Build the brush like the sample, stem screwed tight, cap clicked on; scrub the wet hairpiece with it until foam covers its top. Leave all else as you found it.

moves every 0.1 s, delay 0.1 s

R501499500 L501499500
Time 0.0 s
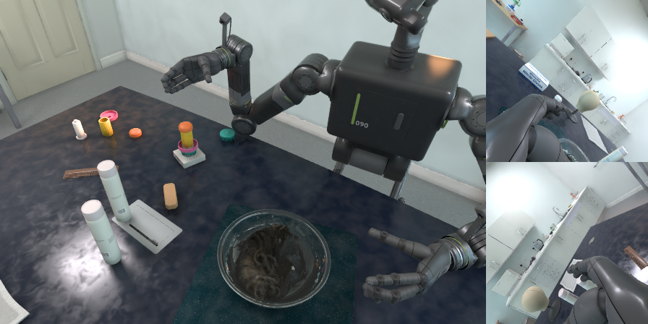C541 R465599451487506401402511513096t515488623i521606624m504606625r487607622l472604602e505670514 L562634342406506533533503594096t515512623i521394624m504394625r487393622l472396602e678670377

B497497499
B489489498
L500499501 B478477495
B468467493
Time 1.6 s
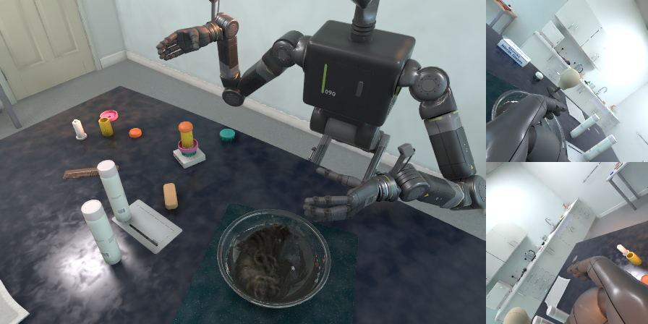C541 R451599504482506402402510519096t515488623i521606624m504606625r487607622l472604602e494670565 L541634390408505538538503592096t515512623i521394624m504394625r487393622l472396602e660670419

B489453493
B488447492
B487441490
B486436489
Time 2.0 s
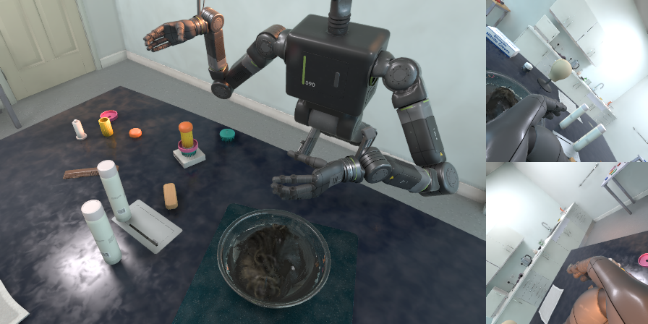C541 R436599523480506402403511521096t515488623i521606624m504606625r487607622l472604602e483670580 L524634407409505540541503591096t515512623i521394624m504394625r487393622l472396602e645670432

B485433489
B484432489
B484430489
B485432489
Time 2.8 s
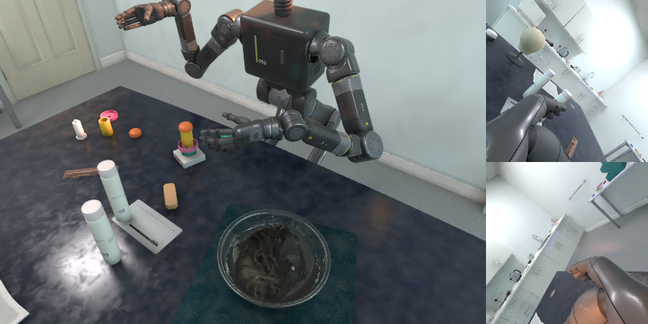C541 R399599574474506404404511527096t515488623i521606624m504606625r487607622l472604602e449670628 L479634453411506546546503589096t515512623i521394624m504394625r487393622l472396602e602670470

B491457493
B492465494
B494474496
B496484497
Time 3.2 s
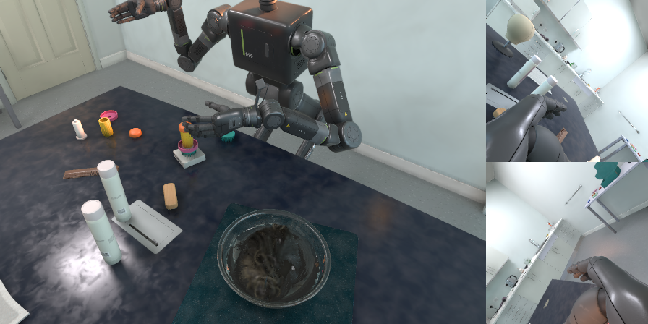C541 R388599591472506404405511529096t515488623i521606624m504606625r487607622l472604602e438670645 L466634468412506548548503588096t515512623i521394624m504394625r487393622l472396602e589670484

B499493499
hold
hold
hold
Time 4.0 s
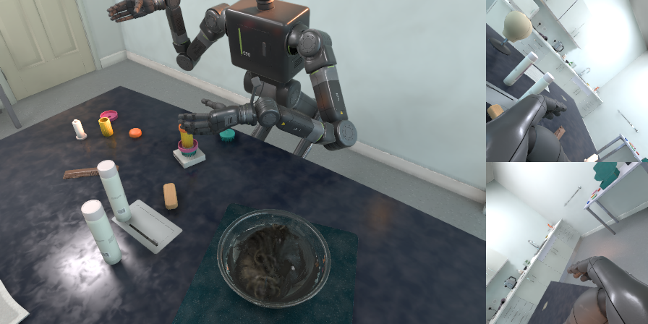C541 R386599593471506404405511529096t515488623i521606624m504606625r487607622l472604602e436670649 L464634470412506548548503588096t515512623i521394624m504394625r487393622l472396602e585670487

hold
Rr500499500
Ri501500500m501500500r500480501l501492504
Ri502500500m502500500r501448487l503463506
Ri502500500r502438457l507439486
Rr502459447l506447460
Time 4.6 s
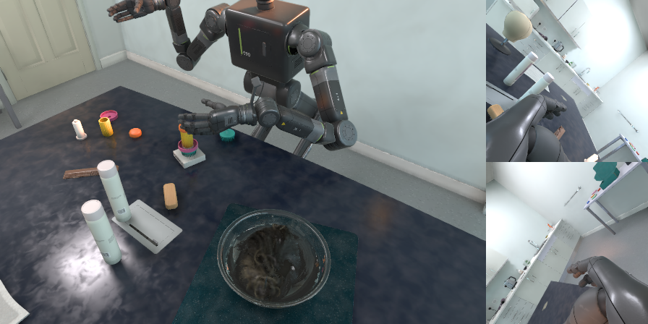C541 R386599593471506404405511529096t515488623i522605624m505606625r488581621l473591608e436670649 L464634470412506548548503588096t515512623i521394624m504394625r487393622l472396602e585670487

Rr502486461l505474456
Rr501499487l501496474
Rr500500498
Rr500500498
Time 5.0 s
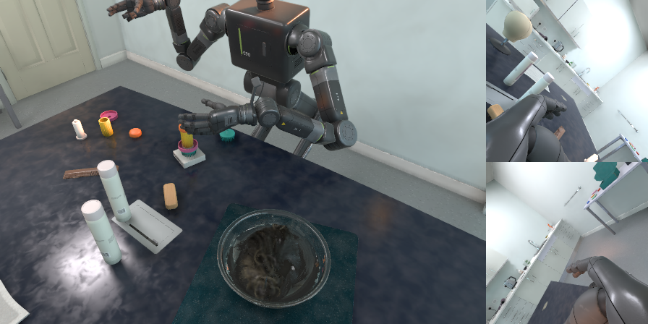C541 R386599593471506404405511529096t515488623i523606624m506606625r490540569l479538565e436670649 L464634470412506548548503588096t515512623i521394624m504394625r487393622l472396602e585670487

Rl500500498 Lr500502500
Li501500500m501500500r500520501l501508504
Rr500500499l500500498 Li502500500m502500500r501551487l503537506
Rl500500498 Li502500500r502562457l507561486
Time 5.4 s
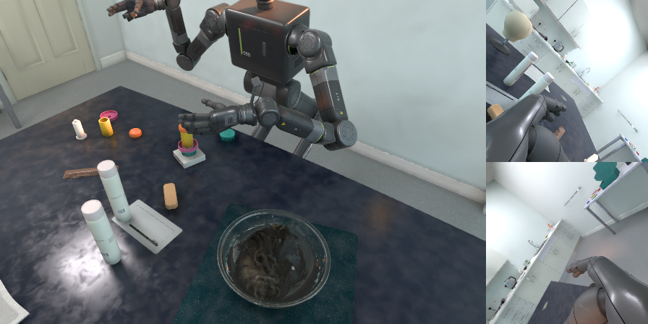C541 R386599593471506404405511529096t515488623i523606624m506606625r490540567l479539562e436670649 L464634470412506548548503588096t515512623i522395624m505394625r487407623l472401605e585670487

Lr502541448l506553460
Lr502515463l505526456
Ll501504474
Lr500500498
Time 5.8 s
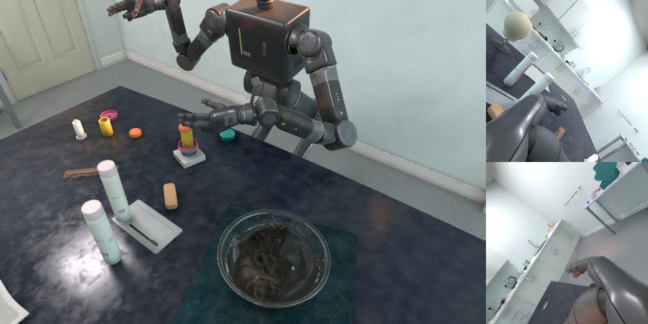C541 R386599593471506404405511529096t515488623i523606624m506606625r490540567l479539560e436670649 L464634470412506548548503588096t515512623i523394624m506394625r490460571l479462567e585670487

R500500499t500503501i500494501m500497500 L501500500t500498501i500506501m500503500r500499496l500499495
R497504495502500500500t500505501i500492501m500495500 L505503502499501498500t500492501i500511501m500508500
R493510491505499499500 L511508505498501496500t500489501i501507501m500512500l500500497
R487519484510498498500t500505501m500495500 L520514510496502494500t500493501i501505500m500510500
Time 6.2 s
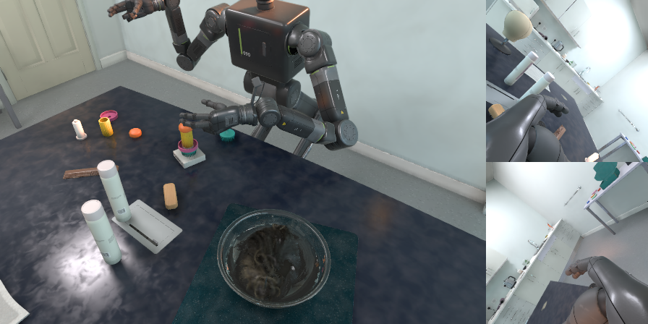C541 R385600592472507404405511529094t515492624i523598625m506603625r490540567l479539560e436670649 L465635471413508548549503587091t515507624i523403625m506399625r490460566l479461560e586669487

R482527478513498497500m500499500 L527520514495503492500t500495500i500504500m500505500
R479533472516498496500t500512502i500494501m500495500r500501498l500500498 L533524516493504489500t500494501i500503500
R477538469518498495500t500502500i501500500m501498500r500500499l500500499 L537528518492504487500t500479501i499509501m500508500r500500498l500500498
R477540468519497496500t500507501i500496501m500495500r500500499 L539529520492505487500t500498500i500501500m500502500r499500500l501500500
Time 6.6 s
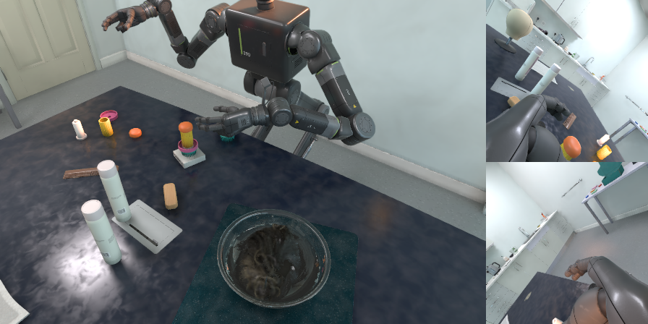C541 R378612583475526407404510528082t515500626i523595626m506598625r490540566l478539559e436668652 L477643476416522550552503585076t515498625i524407626m506407625r490460566l479461560e599664488

R478542468519497496500t500496499i500503500m501500500r500500501 L539530521492505487500t500487499i500508500m500508499r500500499l500500499
R480542469520497496500 L539530521491505487500t500510499i500496499m501496500r500500501l500500501
R483541470520497496500m500501500e478472506 L538530520491505487500
R485542469521497497500 L536528519491504488500
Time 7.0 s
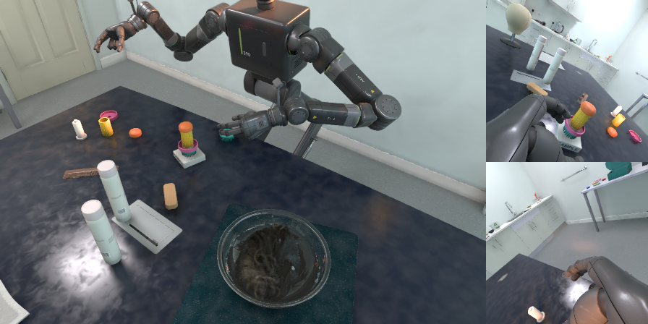C541 R370630571482551416404508526085t515498625i523597626m507597625r490540566l478539559e430661655 L492656485425542551558503582066t515492625i523411626m506411625r490460565l479461559e618649491

R487543469521497497500 L533526518492504489500
R489543471520497497500 L527521515494504491500
R491542473520497498500 L521517512495503493500
R494543473520497498500 L516512509496502495500
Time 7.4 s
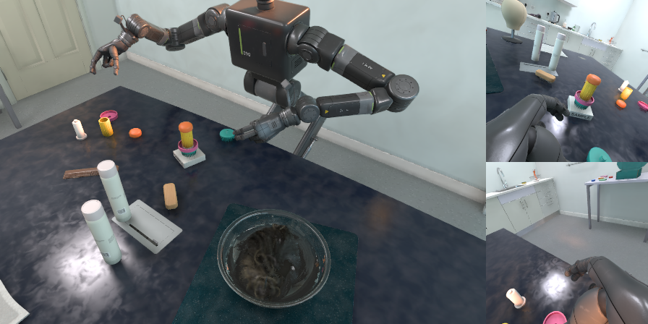C541 R365648560488573432403506524086t515497625i523597626m506597625r490540566l478539559e420649654 L505666491435557550562503578076t515499625i523408625m507407625r490460566l479461560e629633494

R496543474520497498500 L512509506497501496500
R499542475519497498500
R501539477518497499500 L502502500500501499500
R503533481515498499500
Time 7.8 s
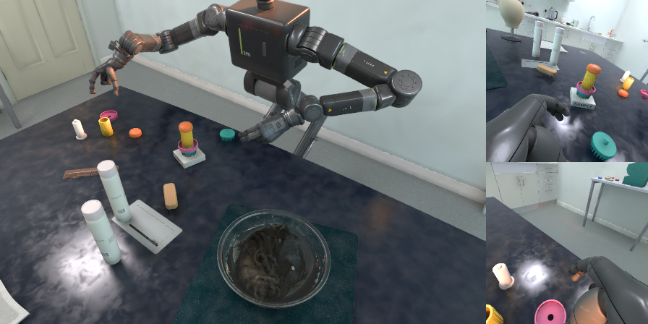C541 R364666551492588454402502521086t515497625i523597626m506597625r490540566l478539559e413648643 L509670493438562548564503577076t515499625i523408625m507407625r490460566l479461560e632630497

R503527486511498499500
R502520492507499500500
R501515497503499500500
R500508500
